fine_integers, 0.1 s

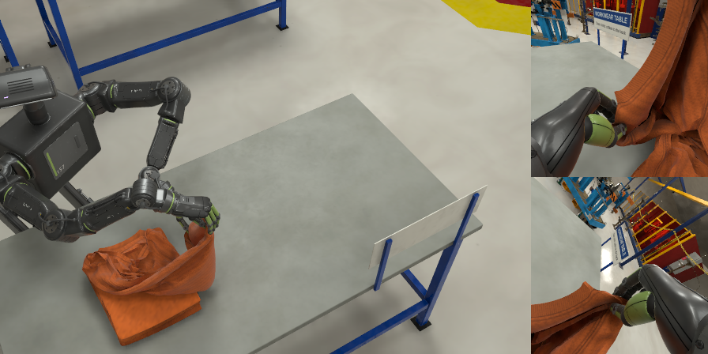R 709 -44 336, 36 3 -93, 69 67 29, 2, tips 16 38 124, 22 55 126, 4 55 125, -12 48 122, -28 50 109. L 578 15 135, 45 -49 -75, -77 -63 -5, 0, tips 15 -44 122, 22 -56 125, 4 -54 124, -13 -51 122, -28 -53 109. Base. Camera 1362 -799 1721, -33 55 -77, 86 51 -1
70905,-4443,33602,11387,25637,2540,160,1606,3827,12372,2244,5512,12606,352,5461,12543,-1207,4752,12210,-2758,4979,10939,57786,1505,13479,24402,-11884,9660,0,1517,-4374,12222,2151,-5587,12511,410,-5432,12404,-1251,-5147,12166,-2755,-5319,10928,0,0,0

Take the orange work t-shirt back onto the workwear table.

70940,-4389,33687,11373,25585,2624,0,1776,6173,11345,1943,3916,11961,420,4695,12162,-1250,4773,12200,-2749,4976,10940,57560,1630,13770,24445,-11934,9658,0,1765,-6265,11322,1974,-4321,12018,440,-4963,12191,-1251,-5220,12167,-2738,-5388,10927,3,7,3
